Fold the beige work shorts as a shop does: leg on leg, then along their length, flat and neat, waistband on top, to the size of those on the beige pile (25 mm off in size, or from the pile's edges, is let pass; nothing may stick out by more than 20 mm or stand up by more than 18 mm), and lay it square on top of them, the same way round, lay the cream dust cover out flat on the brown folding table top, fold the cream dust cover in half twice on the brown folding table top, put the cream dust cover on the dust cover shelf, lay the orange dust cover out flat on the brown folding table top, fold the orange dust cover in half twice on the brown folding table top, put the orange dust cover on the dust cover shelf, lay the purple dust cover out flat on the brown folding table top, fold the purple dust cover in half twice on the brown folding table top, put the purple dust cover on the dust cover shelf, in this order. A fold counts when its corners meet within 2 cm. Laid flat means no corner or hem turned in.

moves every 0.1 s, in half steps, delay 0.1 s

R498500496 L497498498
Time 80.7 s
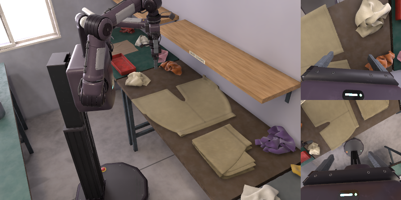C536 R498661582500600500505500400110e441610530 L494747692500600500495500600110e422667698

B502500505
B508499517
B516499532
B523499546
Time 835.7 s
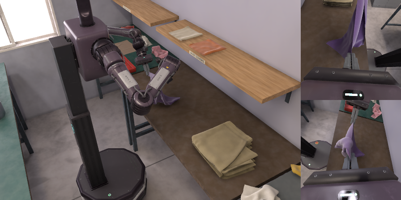C536 R504732616479574564581476554002e481689508 L482748665528575440409500458002e392690733

R499472487494506515500e520472501 L488444515498494499500
R499470489494506513500e516474500 L488444513
R498468491495504511500e515472500 L487442511
R496466491495504509500e513472499 L487442509
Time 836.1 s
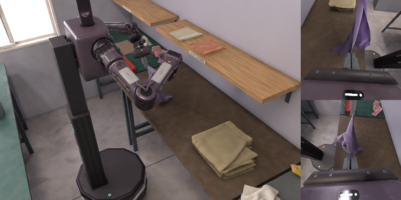C536 R505726613474575561585488551002e484682508 L480736668530574440411500455002e388685735

R496464493497506510500e511474499 L487442509
R495464495498504508500e509476498 L486442506
R496460493498504508500e507476498 L484442504
R494458492498504508500e505476497 L486442505
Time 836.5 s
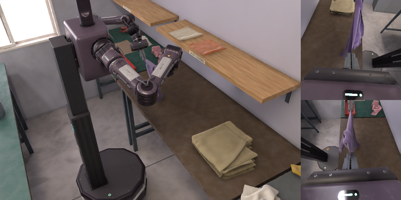C536 R504719612472574560588495548002e486675507 L477723669530574440411500455002e387680737

R494456492496502505500e506478500 L484442504
R493454494497502503500e510478503 L485442502
R495456495499502504500e502478499 L487444501
R495468495 L489456501
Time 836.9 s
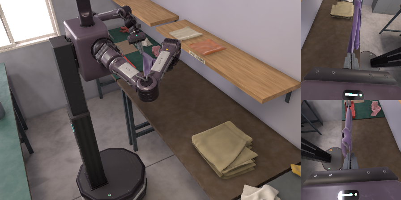C536 R503709612470575559589500545002e487670506 L475710669530574440411500455002e387676738

R497478495 L491472502e503484503
Le501486502
hold
hold
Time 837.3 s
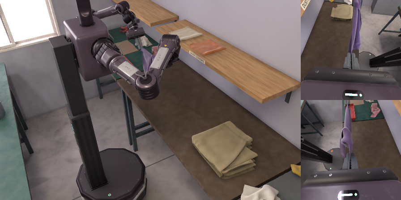C536 R503706611470574560589500545002e487669506 L474705669530574440411500455002e387673738

L497498503
hold
hold
hold
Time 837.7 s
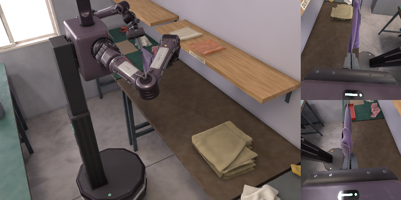C536 R503706611469574560589500545002e487669506 L474705669530574440411499455002e387673738

hold
hold
hold
hold
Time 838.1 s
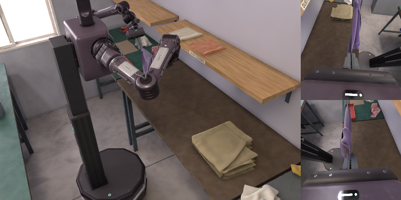C536 R503706611469574560589500545002e487669506 L474705669530574440411500455002e387673738

hold
hold
hold
hold
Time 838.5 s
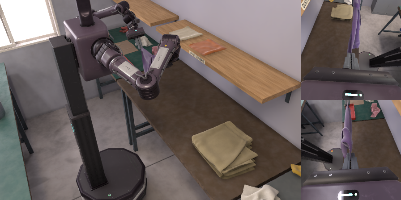C536 R503706611469574560589500545002e487669506 L474705669530574440411500455002e387673738

hold
hold
R499498496500500500514
R499498496500500500512
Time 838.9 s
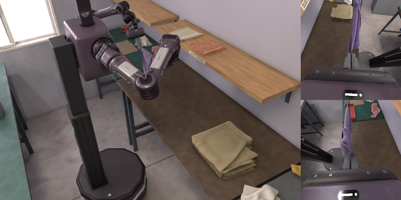C536 R503706611469574560589500545002e487669506 L474705669530574440411500455002e387673738

R499498498
R499498498501500498500
hold
hold
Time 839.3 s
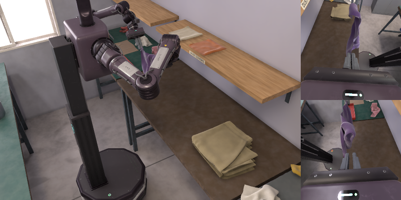C536 R503705611470575559589500545014e487669506 L474705669530574440411499455002e386673738

R498500499500500500514
hold
hold
hold
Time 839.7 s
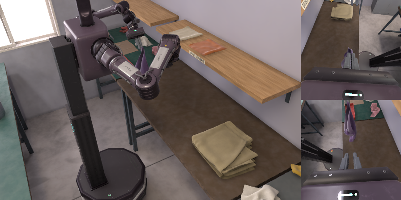C536 R503706611470575559589500545025e487669506 L474705669530574440411500455002e386673738

R496498499500500500510
R499498496
R502500492
R503504490502500499500
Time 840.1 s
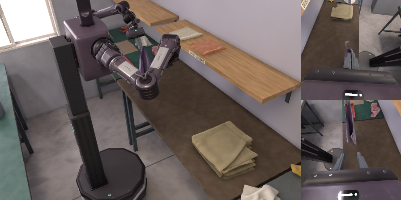C536 R503705610470575559589500545038e487668506 L474705669530574440411500455002e386673738

R504510487503500497500
R509514482502500494500
R513516477502500492500
R513518475504500493500
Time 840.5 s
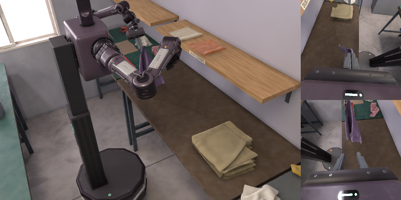C536 R506708607472574561589497545038e482664502 L474705669530574440411500455002e386673738

R513518477504500493500
R509512484
R505506491501500498500
hold
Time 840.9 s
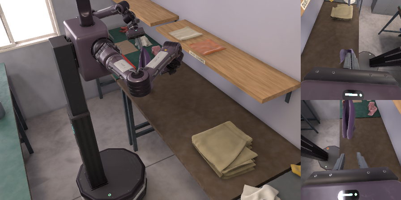C536 R508712603475574562589493545038e479660500 L474705669530574440411500455002e386673738

R498500499501500498500
R496500499
hold
hold
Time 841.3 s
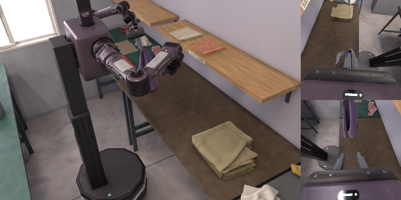C536 R509712603475574562589492545038e478659499 L474705669530574440411500455002e386673738

hold
hold
R498498501
R496498501
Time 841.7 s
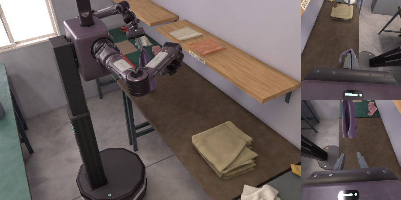C536 R509712603475574562589492545038e478659499 L474705669530574440411500455002e386673738

hold
hold
hold
hold
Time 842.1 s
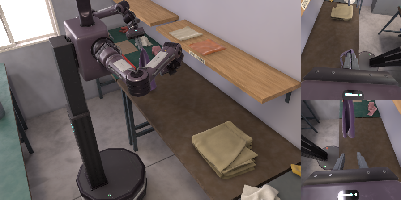C536 R508712603475574562589492545038e478659499 L474705669530574440411500455002e386673738

hold
hold
hold
hold
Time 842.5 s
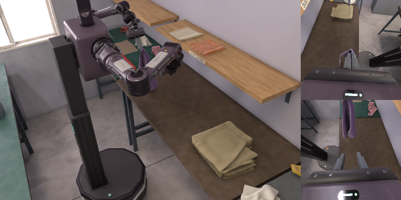C536 R508712603475574562589492545038e478659499 L474705669530574440411500455002e386673738

hold
hold
hold
hold
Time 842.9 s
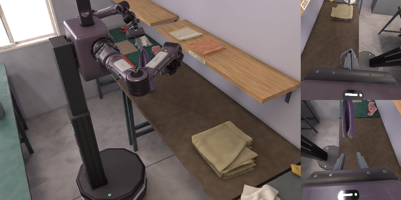C536 R508712603475574562589492545038e478659499 L474705669530574440411500455002e386673738

hold
hold
hold
hold
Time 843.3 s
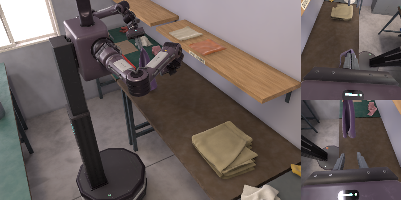C536 R508712603475574562589492545038e478659499 L474705669530574440411500455002e386673738

hold
hold
E502502
E515516
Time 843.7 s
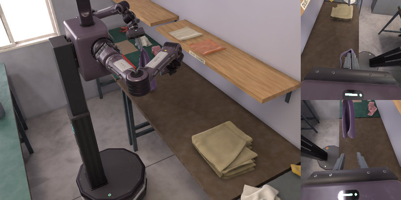C536 R508712603475574562589492545038e478659499 L474705669530574440411500455002e386673738

E535536
E548548
E541540
hold
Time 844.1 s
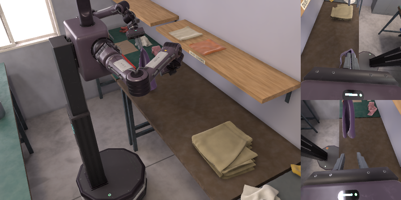C536 R508712603475574562589492545038e478659499 L474705669530574440411500455002e386673738

hold
hold
hold
hold
